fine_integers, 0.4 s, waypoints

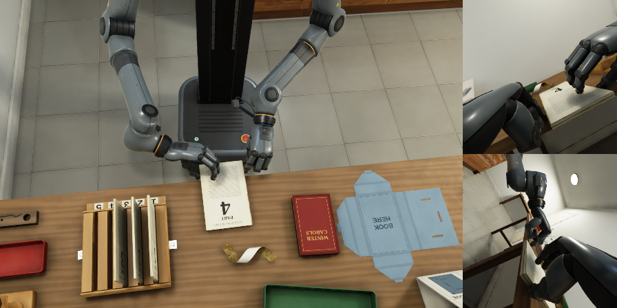R 570 -74 887, 47 44 -76, -9 88 46, 39, tips 16 18 124, 26 73 125, 6 73 125, -15 73 121. L 556 54 872, 49 -25 -83, -87 -9 -49, 0, tips 23 -44 80, 23 -47 124, 6 -44 75, -13 -40 67. Base. Camera 1006 -71 1975, -41 6 -91, 3 100 5
57045,-7370,88704,454,25597,6564,3885,1593,1805,12370,2595,7344,12460,560,7335,12486,-1496,7344,12088,55557,5375,87156,-20351,19933,-8151,0,2310,-4398,8042,2349,-4731,12388,560,-4391,7504,-1311,-4038,6705,0,0,0

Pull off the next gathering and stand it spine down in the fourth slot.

56956,-7055,90065,666,25538,7155,2585,1783,2168,12384,2619,7345,12458,560,7338,12482,-1449,7351,12084,55585,5180,87240,-20339,19955,-8173,0,2317,-4375,7994,2352,-4659,12398,560,-4364,7514,-1314,-3997,6727,2,0,2
